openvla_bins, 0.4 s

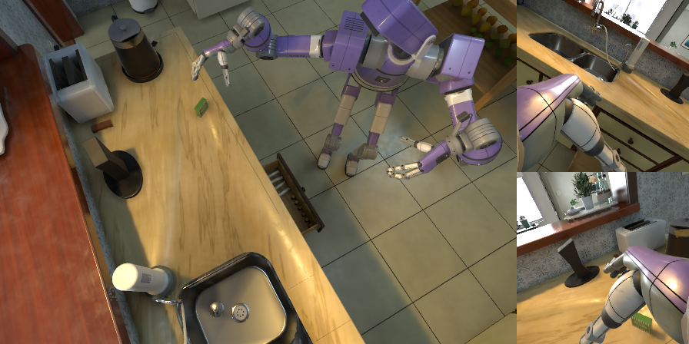R -159 -311 1017, -17 93 33, -98 -20 5, 96, tips 15 -12 123, 21 106 124, 4 106 125, -13 107 122. L 431 -53 940, -71 -15 69, 44 -86 27, 96, tips 15 12 123, 21 -106 124, 4 -106 125, -13 -107 122. Camera 1794, -3 -39 -92

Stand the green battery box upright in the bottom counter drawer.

86 106 234 157 155 147 255 128 128 128 128 128 128 128 128 128 128 128 128 128 128 128 128 128 128 255 128 128 128 128 128 128 128 128 128 128 128 128
